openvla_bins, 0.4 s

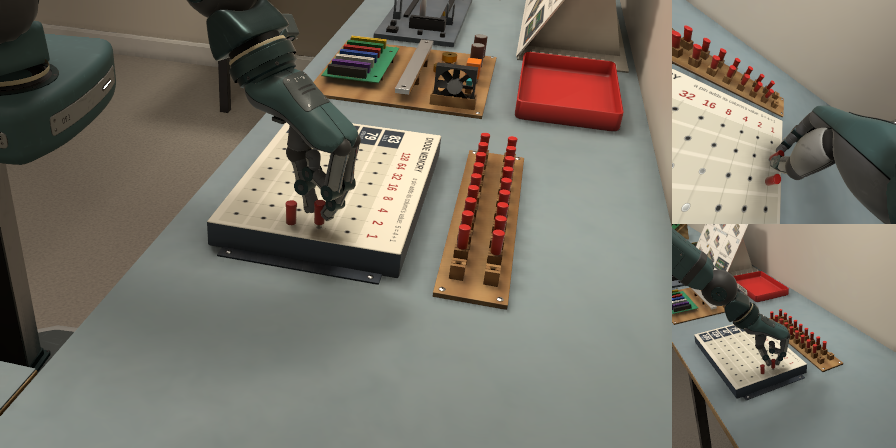R -17 -20 799, -4 86 51, 79 34 -51, 0, tips 15 38 124, 16 57 125, 7 45 63. Camera 447, 4 -86 -51

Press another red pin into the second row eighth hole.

127 135 131 128 128 128 0 128 130 127 128 126 126 128 128 128
